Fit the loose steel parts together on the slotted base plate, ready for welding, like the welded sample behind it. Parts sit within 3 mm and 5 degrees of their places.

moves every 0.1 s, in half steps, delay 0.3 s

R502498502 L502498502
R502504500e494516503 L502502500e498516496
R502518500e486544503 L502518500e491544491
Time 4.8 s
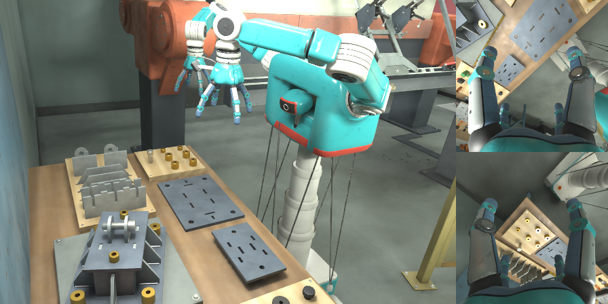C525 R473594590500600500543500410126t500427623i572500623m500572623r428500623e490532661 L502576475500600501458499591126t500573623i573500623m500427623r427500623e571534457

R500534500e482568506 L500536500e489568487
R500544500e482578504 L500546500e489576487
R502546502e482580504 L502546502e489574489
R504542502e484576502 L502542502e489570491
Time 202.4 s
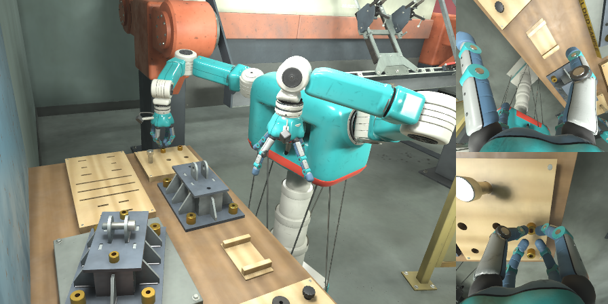C525 R446644567500600500531500595020t500483623i516500623m500517623r483500623e460579638 L535594438499600501417500444126t500571623i595500610m500428623r410500614e606554422

R502498502t500496500i505500501m500504501r496500501
R502506502t500494500i506500501m500506501r494500501
R504516500500502500500i506500500r495500500
R504520500
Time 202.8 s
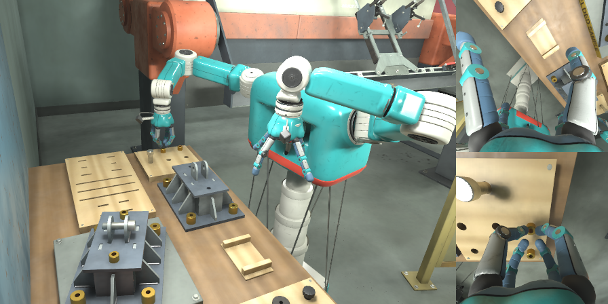C525 R446644567500600500531500595020t500483623i516500623m500517623r483500623e460579638 L535594438499600501417500444126t500571623i595500610m500428623r410500614e606554422

R502520500
R500516500r499500500
R500510500
hold
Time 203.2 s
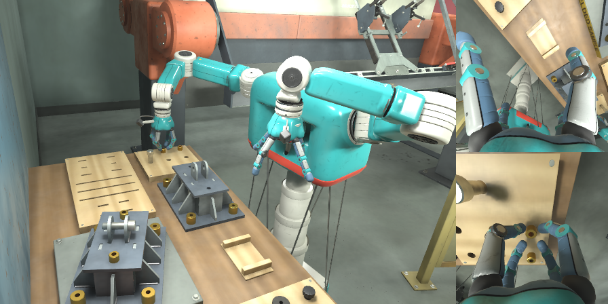C525 R446648567500600500532500595031t500478623i522500623m500522624r478500623e459580638 L535594438499600501417500444126t500571623i595500610m500428623r410500614e606554422

hold
hold
Rt500505500i495500500m500494499r505500500
hold
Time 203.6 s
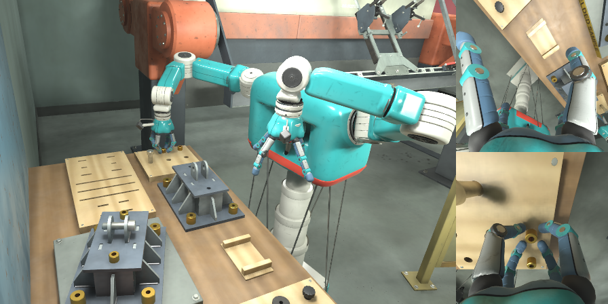C525 R446650567500600500532500595032t500477623i523500623m500523624r478500623e459582638 L535594438499600501417500444126t500571623i595500610m500428623r410500614e606554422

Rt500505500m500494500r505500500
Rt500505500i495500500m500495500r505500500
Rt500505500i495500500m500495500r505500500
Rt500505500i495500500m500494500r505500500
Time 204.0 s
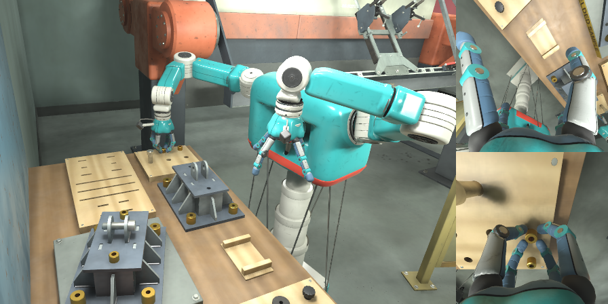C525 R446650567500600500532500595025t500481623i520500623m500519623r480500623e459582638 L535594438499600501417500444126t500571623i595500610m500428623r410500614e606554422

Rt500500499i495500500m500499500r501500500
Rt500506497i494500497m500493496r507500496
Rt500515492i481500489m500480488r521500488
Rt500523487i472500480m500470479r531500479
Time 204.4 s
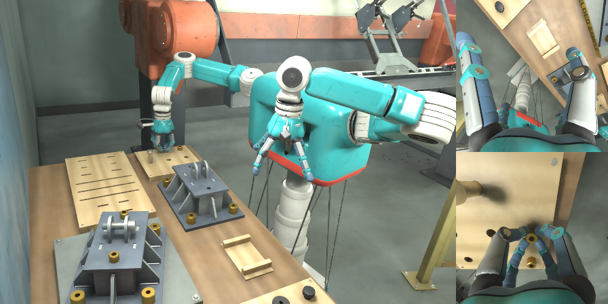C525 R446650567500600500532500595017t500485624i515500624m500515624r484500624e459582638 L535594438499600501417500444126t500571623i595500610m500428623r410500614e606554422

R502492502t500518490i477500485m500475484r526500484
R502478502
R507466491
R515458472
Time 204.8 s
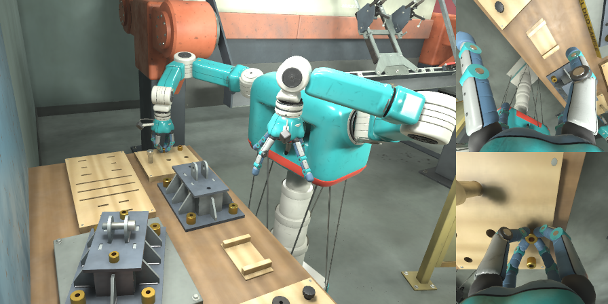C525 R446650567500600500532500595014t500487623i513500622m500514623r485500623e459582638 L535594438499600501417500444126t500571623i595500610m500428623r410500614e606554422

R527454451
R536454434 L500498500
R543458423
R544462419e480490418
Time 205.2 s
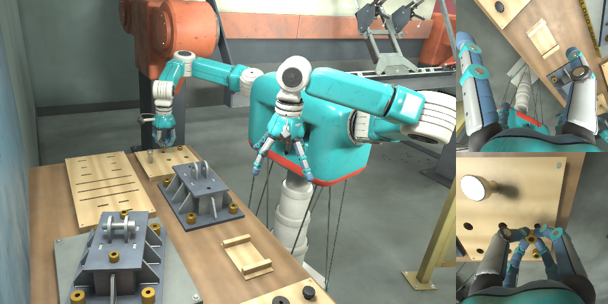C525 R448643563500600500532500595014t500487623i513500622m500514623r485500623e459580636 L535594438499600501417499444126t500571623i595500610m500428623r410500614e606554422

R544464419e483490413
R544464419e488494415
R544462419500500500500
R546466419
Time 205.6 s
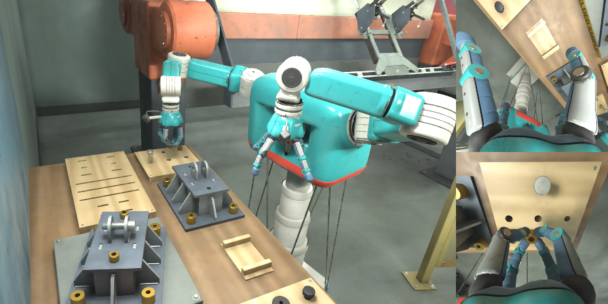C525 R457634546500600500532500595014t500487623i513500622m500514623r485500623e454579621 L535594438499600501417500444126t500571623i595500610m500428623r410500614e606555422

R544464417
R544464419
R544462419
R544462419
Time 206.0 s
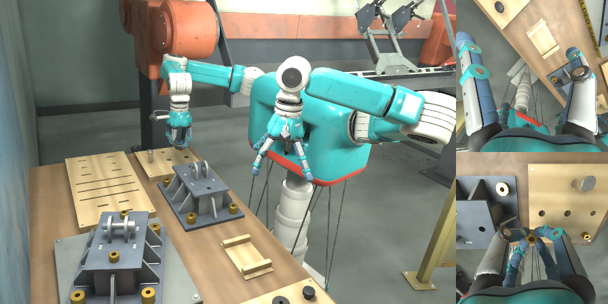C525 R467627528501600500532499595014t500487623i513500622m500514623r485500623e452577601 L535594438499600501417500444126t500571623i595500610m500428623r410500614e606554422

R544464419498500500500
R544464421
R546462419m499475484
R546462419m499475484
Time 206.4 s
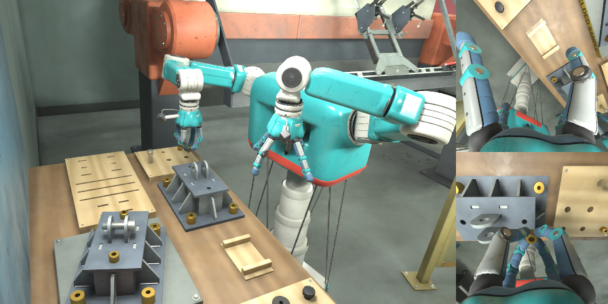C525 R477619510501600500532499595014t500487623i513500622m500514623r485500623e456573581 L535594438499600501417500444126t500571623i595500610m500428623r410500614e606554422

R546470419m499475484
R544482417m498475484
R539512428t500518489i477500485m498474483r527500482
R531550447m498474483
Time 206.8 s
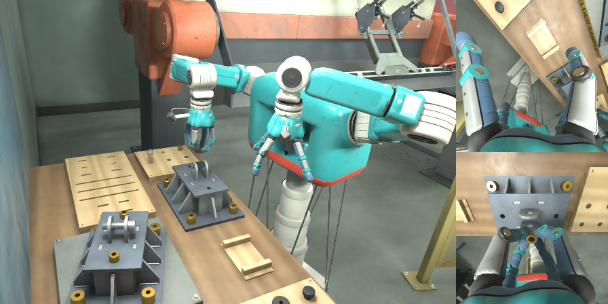C525 R487612491501600500532499595014t500487623i513500622m500514623r485500623e466569563 L535594438499600501417500444126t500571623i595500610m500428623r410500614e606554422

R517568468t500517490i479500486m498475484r526500484
R507562487m498475484
R502544498m498475484
R502526502m498475484
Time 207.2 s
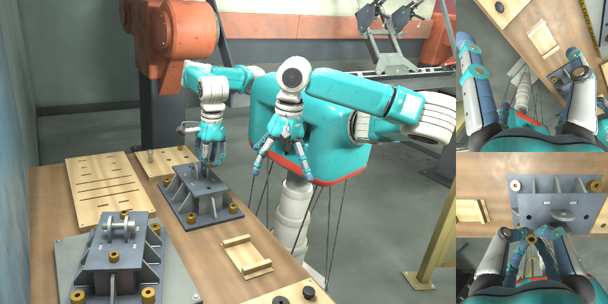C525 R495618477501600501531499595014t500487623i513500622m500514623r485500623e477570548 L535594438499600501417500444126t500571623i595500610m500428623r410500614e606554422

R502510502m498475484
R502502502m498475484
Rm498475484
Rm498475484
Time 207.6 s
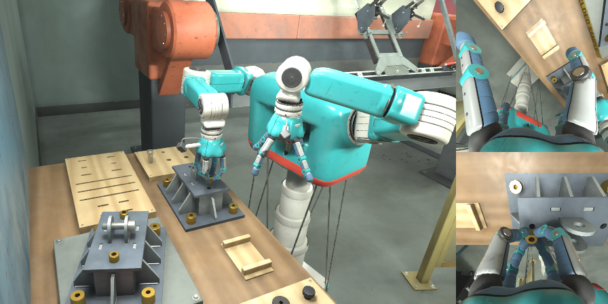C525 R495627476501600500532499595014t500487623i513500622m500514623r485500623e478576547 L535594438499600501417500444126t500571623i595500610m500428623r410500614e606554422

Rm498475484
Rt499517490m498475484
Rt499517490m498475484
R500500502500500498500t499517490m497475484
R498504502502500496500t499517490m497475484
R498506502503500494500t499517490i479500487m497475484
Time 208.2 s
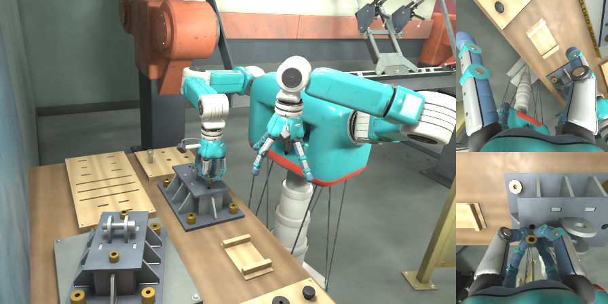C525 R495628476501600500532499595014t500487623i513500622m500514623r485500623e477577547 L535594438499600501417500444126t500571623i595500610m500428623r410500614e606554422

R500508500t499517490m497475484
R500508500t499517490m497475484
R502508502t499517490m497475484
R502508502t499517490m497475484r526500483
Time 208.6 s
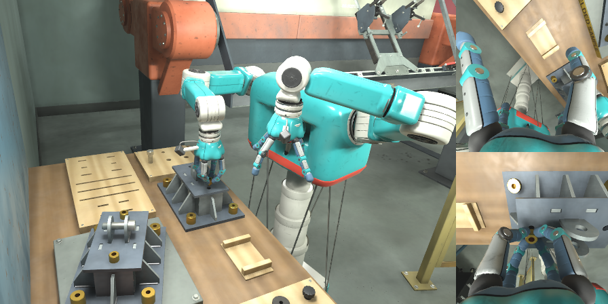C525 R495629477505600502532497595014t500487623i513500622m500514623r485500623e477578547 L535594438499600501417500444126t500571623i595500610m500428623r410500614e606554422

R500510502t499517490m497475484
R500508502t499517490m497475484
R500506502t499517490m497475484
R502504502t499517490m497475484
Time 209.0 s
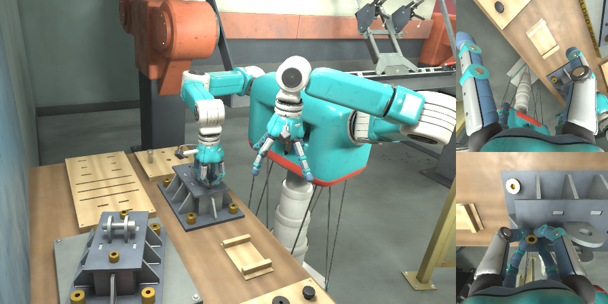C525 R495632476505600502531497595014t500487623i513500622m500514623r485500623e477579547 L535594438499600501417500444126t500571623i595500610m500428623r410500614e606554422

Rt499517490m497475484
Rt499519489i477501485m497473482r528501481
Rt499521487i474501482m497470479r531501478
Rt499523484i471501478m497468475r533500474
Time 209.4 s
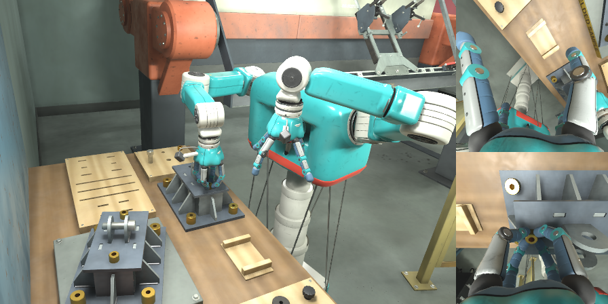C525 R495633476505600502532497595014t500487623i513500622m500514623r485500623e477580547 L535594438499600501417500444126t500571623i595500610m500428623r410500614e606554422

Rt499521486i473500481m498470478r531500477
Rt500510495i487500493m498485492r516500492
Rt500499500i501500500m500500501r500500501
Rt500498500i502500500m500502500r498500500
R500500500t500497500i503500500m500503500r497500500
Rt500497500i503500500m500504499r497500499
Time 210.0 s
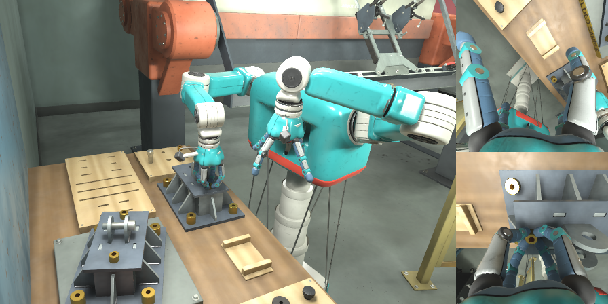C525 R495633476505600502532497595014t500487623i513500622m500514623r485500623e477580547 L535594438499600501417500444126t500571623i595500610m500428623r410500614e606554422

Rt500493500i507500500m500507499r493500499
Rm500506500r495500500
hold
Ri503500501
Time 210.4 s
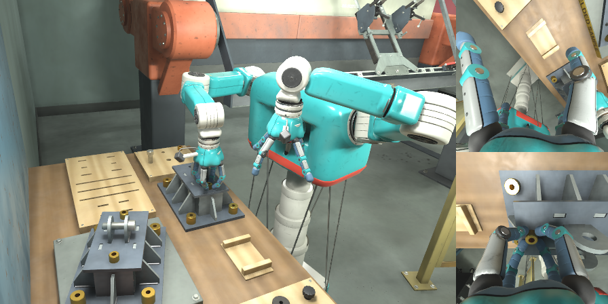C525 R495634476505600502531497595021t500483623i516500622m500517623r482500623e477581547 L535594438499600501417500444126t500571623i595500610m500428623r410500614e606554422

hold
R502488502
R502474502
R500454504
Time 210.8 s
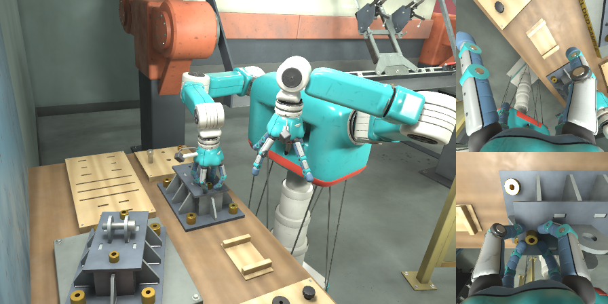C525 R495634476505600502532497595032t500477623i522500623m500522623r478500623e477581547 L535594438499600501417500444126t500571623i595500610m500428623r410500614e606554422

R501436506
R494426525500500502500
R487426552
R479452574
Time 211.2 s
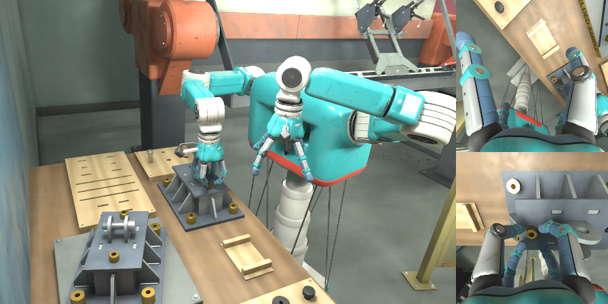C525 R495629477505600502532497595032t500477623i523500623m500523623r478500623e477578547 L535594438499600501417500444126t500571623i595500610m500428623r410500614e606554422

R473488591500500500500
R470514599
R470524599
R470526599
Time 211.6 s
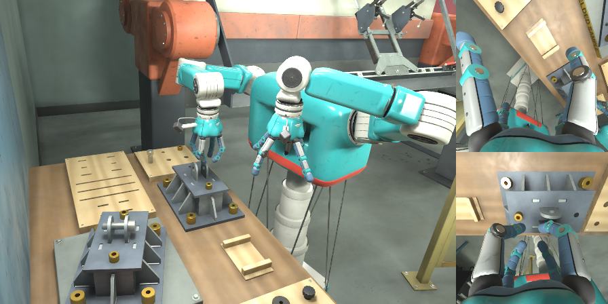C525 R491615487504600501531498595032t500477623i523500623m500523623r478500623e471570556 L535594438499600501417500444126t500571623i595500610m500428623r410500614e606554422

R470526599
R469526597500500502500
R469524597
R471524597
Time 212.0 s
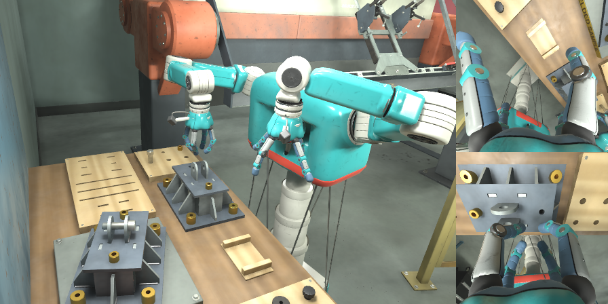C525 R485619505503600501532498595032t500477623i523500623m500523623r478500623e458573576 L535594438499600501417500444126t500571623i595500610m500428623r410500614e606554422

R471524597
R469526597
R469526597
R469524597500500502500
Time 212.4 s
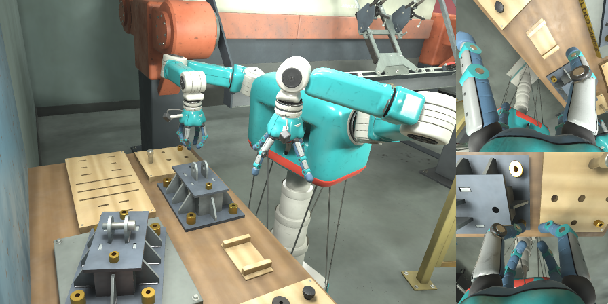C525 R477626530502600500532499595032t500477623i523500623m500523623r478500623e453576598 L535594438499600501417500444126t500571623i595500610m500428623r410500614e606554422

R469524597
R471526597e537488605
R471530595e544482598
R476532579
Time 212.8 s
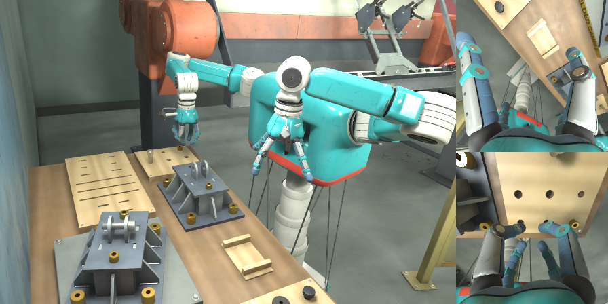C525 R469632551501600500532500595032t500477623i523500623m500523623r478500623e454578623 L535594438499600501417500444126t500571623i595500610m500428623r410500614e606554422

R484530558
R491524533
R497518510
R500510502
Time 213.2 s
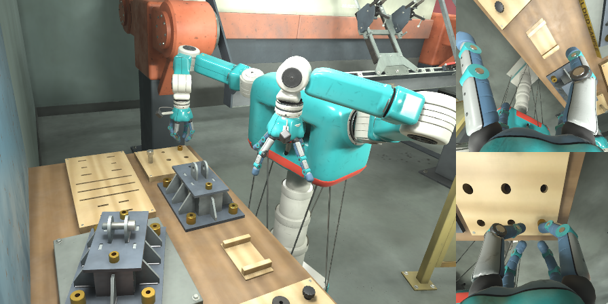C525 R463639571500600500532500595032t500477623i523500623m500523623r478500623e463575643 L535594438499600501417500444126t500571623i595500610m500428623r410500614e606554422

R500502500
hold
hold
hold
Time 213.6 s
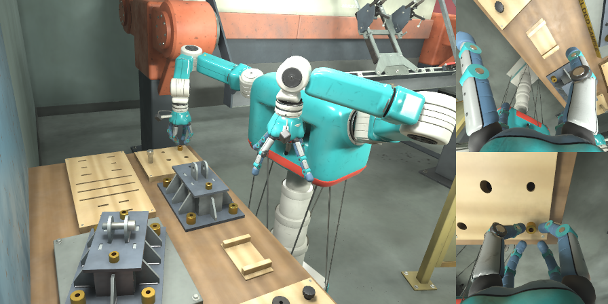C525 R462643575501600500531499595032t500477623i523500623m500523623r478500623e465576647 L535594438499600501417500444126t500571623i595500610m500428623r410500614e606554422

hold
hold
R502498500
hold
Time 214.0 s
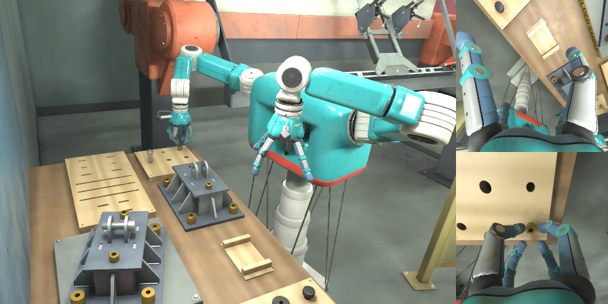C525 R461644575500600501532499595032t500477623i523500623m500523623r478500623e465576646 L535594438499600501417500444126t500571623i595500610m500428623r410500614e606554422

R500498500
hold
hold
Li502500498r493500494
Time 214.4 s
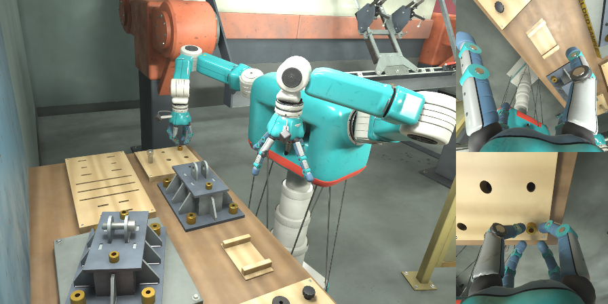C525 R461644575500600500532499595032t500477623i523500623m500523623r478500623e465576646 L535594438499600501417500444126t500571623i595500610m500428623r410500614e606554422

Li498500502r497500497
Lt500501500i490500508r506500504
Li482500511m500499500r516500509
Lt500501500i481500511r517500509
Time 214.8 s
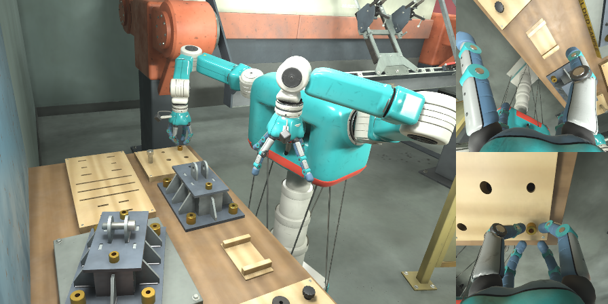C525 R461644575500600501532499595032t500477623i523500623m500523623r478500623e465576646 L535594438499600501417500444126t500571623i595500610m500428623r409500613e606554422

Lr511500505
Lr504500501
Li497500501r499500498
Lr497500497
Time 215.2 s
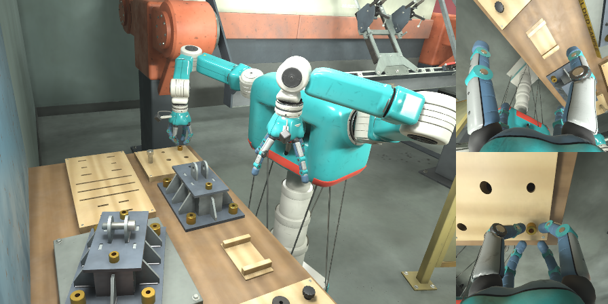C525 R461644575500600501532499595032t500477623i523500623m500523623r478500623e465576646 L535594438499600501417500444126t500572623i579500620m500427623r424500623e606554422

R502500500 Lt500494500i493500500m500506500r502500497
R502508500498500502500 Lt500488500i488500500m500512500r509500497
R502514500 Lt500488500i489500500m500512500
R502518500 Lt500491500i489500500m500511500r508500499
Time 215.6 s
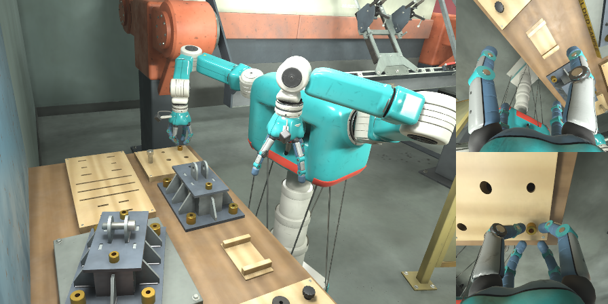C525 R461644575500600501532499595032t500477623i523500623m500523623r478500623e465576646 L535594438499600501417500444126t500573623i573500623m500427623r430500626e606554422

R502520500 Lt500494500i489500500m500511500r511500500
R500516500 Lt500495500i489500500m500511500r512500500
R500510502 Lt500495500i489500500m500511500r511500500
Lt500494500i489500500m500511500r511500500
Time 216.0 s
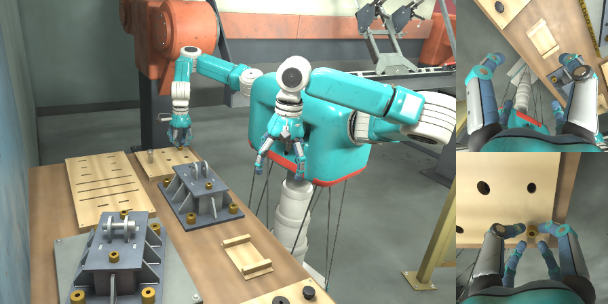C525 R462647575500600500532500595032t500477623i523500623m500523623r478500623e464577646 L535594438499600501417500444106t500559623i560500623m500440623r440500623e606554422

Lt500493500i489500500m500512500r512500500
Lt500492500i488500500m500512500r512500500
Lt500491500i488500500m500512500r512500500
Lt500491500i488500500m500512500r512500500
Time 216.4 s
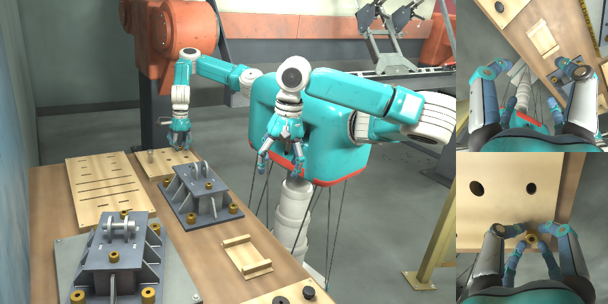C525 R461650575500600500532500595032t500477623i523500623m500523623r478500623e464579646 L535594438499600501417500444086t500553624i547500624m500453623r453500623e606554422

Rt500502500i498500500m500498500r502500500 Lt500489500i487500500m500513500r513500500
Rt500505500i495500500m500495500r505500500 Lt500488500i494500500m500506500r506500500
Rt500505500i495500500r506500500 Lt500487500i494500500m500506500r506500500
Rt500505500i494500500m500495500r506500500 Lt500487500i496500500m500504500r504500500
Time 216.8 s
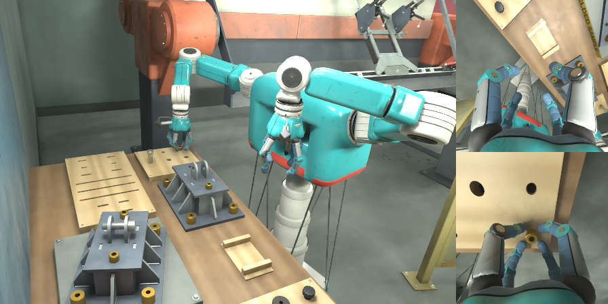C525 R461650575500600500532500595032t500477623i523500623m500523623r478500623e464578646 L535594438499600501417500444065t500544624i535500624m500465624r465500624e606554422

Rt500505500i494500500m500495500r506500500 Lt500495498i489500497m500510497r510500497
Rt500505500i494500500m500495500r506500500 Lt500500499i498500499m500502499r502500499
Rt500505500i494500500m500495500r506500500 Lt500498500
Rt500503499i495500498m500496498r505500498 Li503500501m500497501r497500501
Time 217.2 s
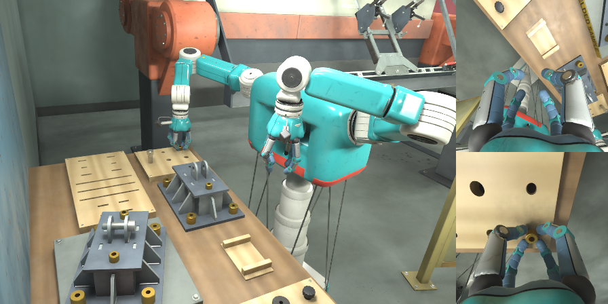C525 R461650575500600500532500595023t500482623i518500623m500518623r483500624e464578646 L535594438499600501417500444038t500527624i525500624m500475624r475500624e606554422

Rt500511493i482500489m500482490r518500489
Rt500520486i471500478m500471479r530500478
Rt500523484i467500474m500468475r534500473
R502488500r533500474
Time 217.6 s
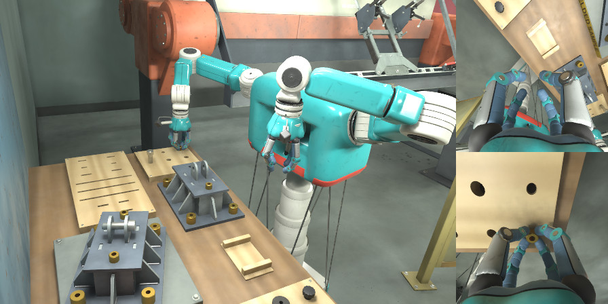C525 R461650575500600500532500595017t500485624i515500625m500516624r485500625e464578646 L535594438499600501417500444032t500524623i522500623m500478623r478500623e606554422

R502476500t500521486
R504464483r532500475
R512456461
R518456434
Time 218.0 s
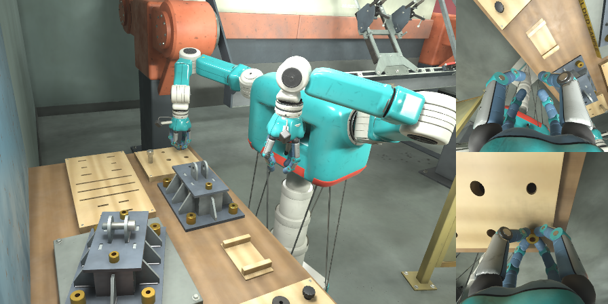C525 R461650575500600500532500595014t500487622i514500623m500514623r487500623e464578646 L535594438499600501417500444032t500523623i523500623m500477623r477500623e606554422

R522460415
R525464405
R524466401500498500500e467502393
R526468401
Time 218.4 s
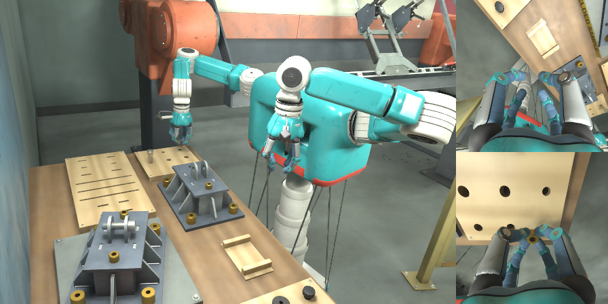C525 R464641567500600500532500595014t500487622i514500623m500514623r487500623e460578639 L535594438499600501417499444032t500523623i523500623m500477623r477500623e606554422

R526468401
R527468403
R525468403
R526470401
